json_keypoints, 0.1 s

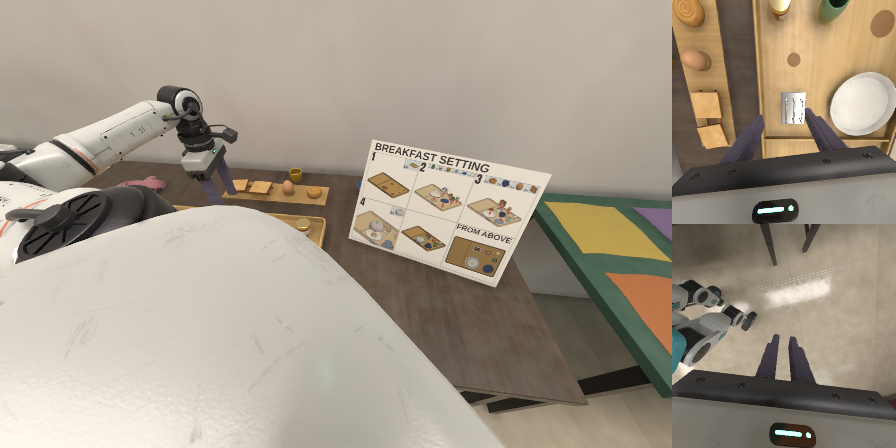R 289 -391 1009, 0 0 -100, 44 -90 0, 18. L 153 655 951, 2 -1 -100, -56 -83 0, 76. Base. Head 54 46. Camera 117 65 1368, 41 57 -72, 81 -58 0
{"right": {"points": [289.3, -390.8, 1128.9, 280.3, -374.1, 1008.9, 297.3, -408.4, 1009.0]}, "left": {"points": [150.0, 655.8, 1070.7, 126.2, 614.8, 950.5, 179.4, 694.3, 950.9]}, "base": [0.0, 0.0, 0.000], "head": [0.950, 0.801]}

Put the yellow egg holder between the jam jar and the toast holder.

{"right": {"points": [289.2, -390.8, 1129.1, 280.3, -374.1, 1009.0, 297.3, -408.4, 1009.1]}, "left": {"points": [172.3, 664.7, 1076.6, 156.8, 620.6, 956.2, 198.3, 706.7, 957.2]}}
